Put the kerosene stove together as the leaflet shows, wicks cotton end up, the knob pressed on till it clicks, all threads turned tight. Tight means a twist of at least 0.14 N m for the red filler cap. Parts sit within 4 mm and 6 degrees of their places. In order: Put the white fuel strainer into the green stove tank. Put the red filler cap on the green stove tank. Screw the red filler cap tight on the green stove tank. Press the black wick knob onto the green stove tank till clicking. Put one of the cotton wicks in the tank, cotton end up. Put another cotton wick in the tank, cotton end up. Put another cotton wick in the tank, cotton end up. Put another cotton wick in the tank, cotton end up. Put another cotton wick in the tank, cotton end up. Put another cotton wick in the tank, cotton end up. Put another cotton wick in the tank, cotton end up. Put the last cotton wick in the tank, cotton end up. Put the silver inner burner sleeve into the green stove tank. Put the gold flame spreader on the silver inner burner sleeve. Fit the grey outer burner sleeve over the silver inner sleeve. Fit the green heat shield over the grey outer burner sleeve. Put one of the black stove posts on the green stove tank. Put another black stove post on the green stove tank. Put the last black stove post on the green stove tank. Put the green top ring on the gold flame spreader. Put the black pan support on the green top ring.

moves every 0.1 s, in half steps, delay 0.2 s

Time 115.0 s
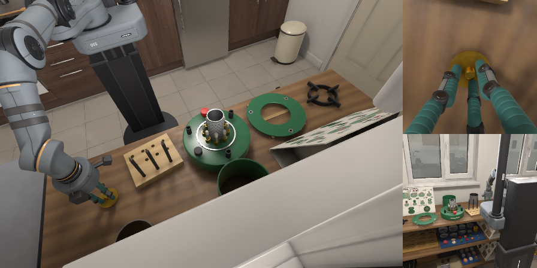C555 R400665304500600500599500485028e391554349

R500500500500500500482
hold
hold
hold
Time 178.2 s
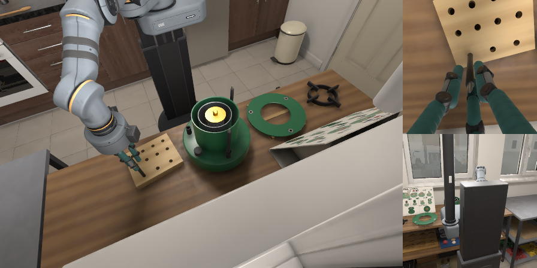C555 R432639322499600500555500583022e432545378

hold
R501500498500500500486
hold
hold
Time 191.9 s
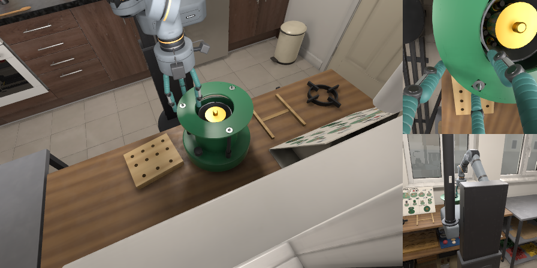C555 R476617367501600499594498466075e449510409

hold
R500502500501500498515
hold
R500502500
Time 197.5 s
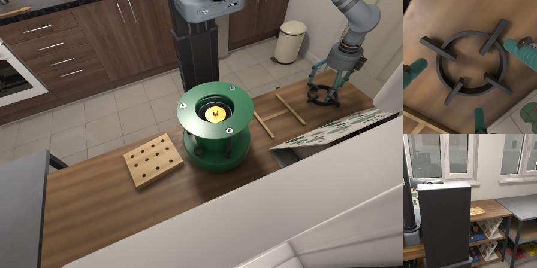C555 R621661413500600500598500522128e574561436

R503524502
R504532501e503532502
R503532500498500499500e502532501
R500520500
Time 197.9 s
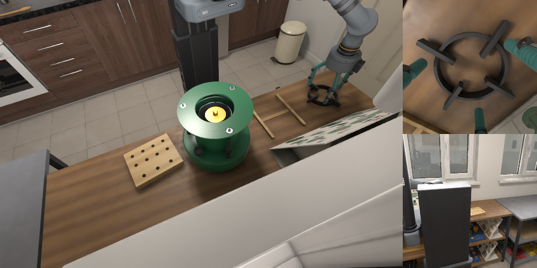C555 R622665414500600501598500522128e575563437

hold
hold
hold
R500500500500500500488
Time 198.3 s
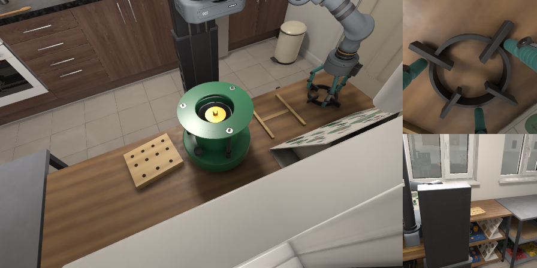C555 R622668414501600500598500522128e575567437

hold
hold
hold
hold
hold
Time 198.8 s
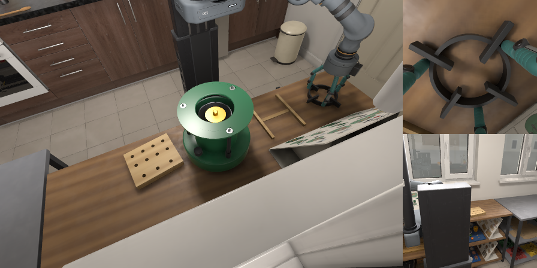C555 R622668414501600500598499522120e575567437

R498496499500500500495
R497466498500498500500
R492432497500494500500
R480406493500490500500
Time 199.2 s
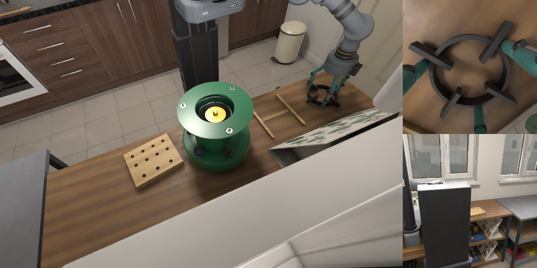C555 R622668414500600500598500522120e575566437

R465400487502488501500
R452406477502488501500
R439416472502488501500
R427428468500488503500
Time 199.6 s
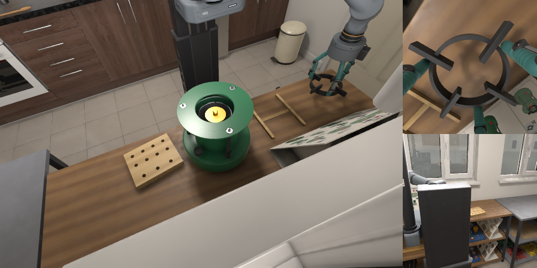C555 R618651412501600499596499528119e569551436

R419436465500488503500
R414448461502488501500
R409456458502488501500
R405460457502488501500
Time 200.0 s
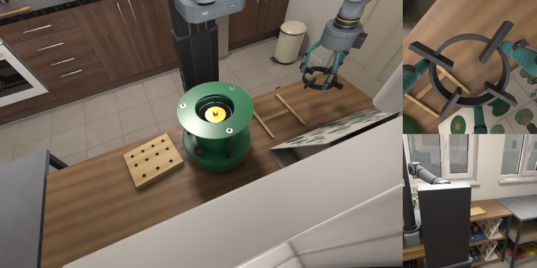C555 R603635405501600499593500537119e556536432

R407462458500486503500
R407464458500486503500e429470482
R407464458500488503500
R406462455500488500500
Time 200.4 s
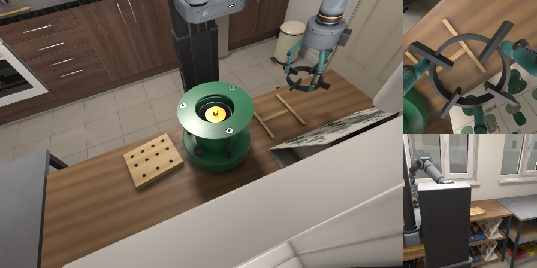C555 R581625395501600499588500547119e540525428

R407464458502488501500
R409464458502488501500
R409464458500488503500
R407464458499488502500
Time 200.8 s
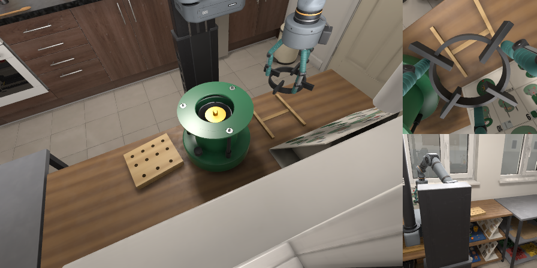C555 R561618386501600500583499556119e525519424

R407464458500488500500
R407464458500488500500
R408464457500488503500
R409464458500488503500
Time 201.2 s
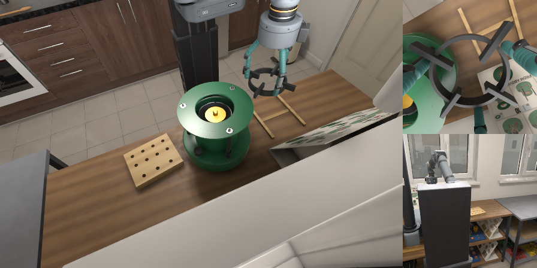C555 R541610377501600500577499564119e511513422

R408464459499488502500
R407468458500488500500
R405474457500488500500
R406494455499488502500
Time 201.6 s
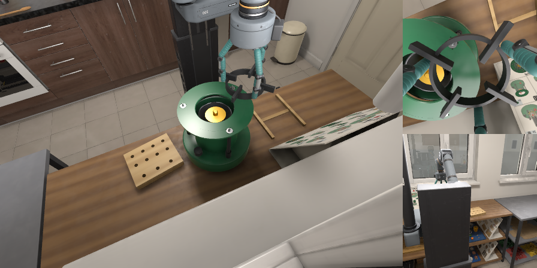C555 R524603369500600500571500570119e499511420

R414514458499488502500e453526475
R437536471499490502500
R465550484499492502500
R489536494499494502500
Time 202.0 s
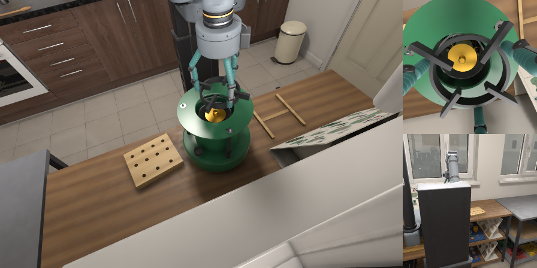C555 R502603359500600500564499577119e489514415

hold
hold
hold
R500508500500500497500
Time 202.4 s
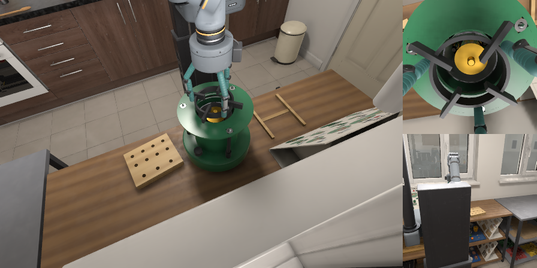C555 R499609358500600500561500579119e486517412

R503520500502500497500
R502528501
R503528500
R502518501
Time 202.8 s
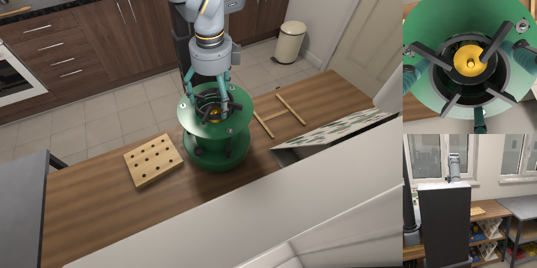C555 R499612358501600501561498579119e486518412

hold
hold
hold
R500500500498500499510
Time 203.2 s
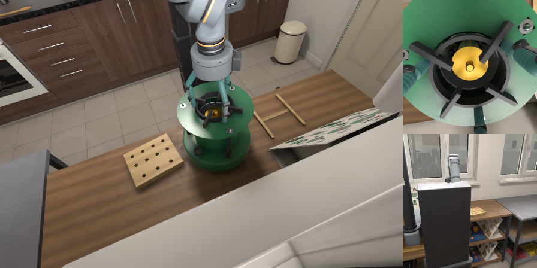C555 R500615358501600501561499579119e487520411

hold
hold
R498500499
R499496502
R498470509
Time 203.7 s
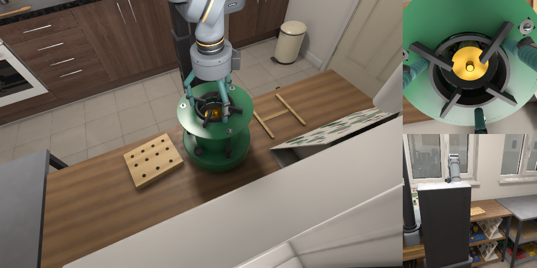C555 R499615358502600500561499579128e486520411

R499440522
R497430548
R495438571
R495450574
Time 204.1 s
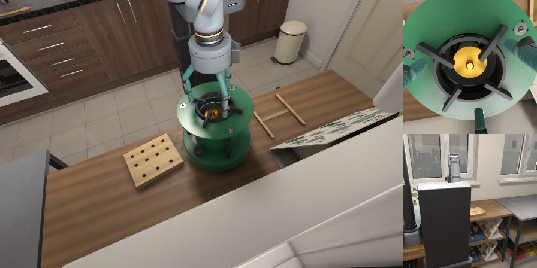C555 R499609360502600500561499579128e485515414

R498462560
R499480534
R500494513504500501500
hold
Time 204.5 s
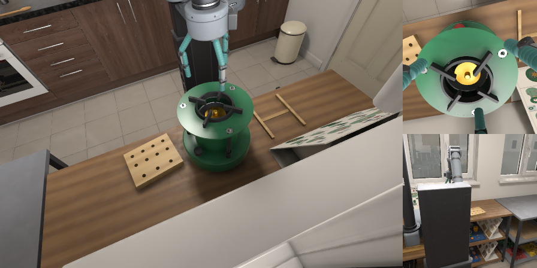C555 R498597374502600499561500579128e482504428

hold
hold
hold
hold
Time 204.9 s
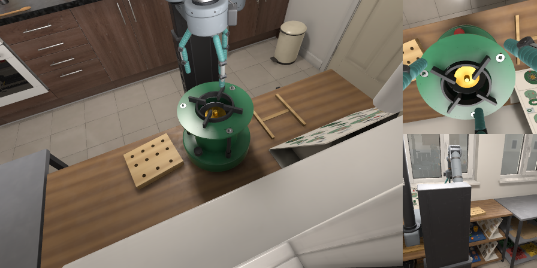C555 R498597375501600500561499579128e482503429

hold
hold
hold
hold
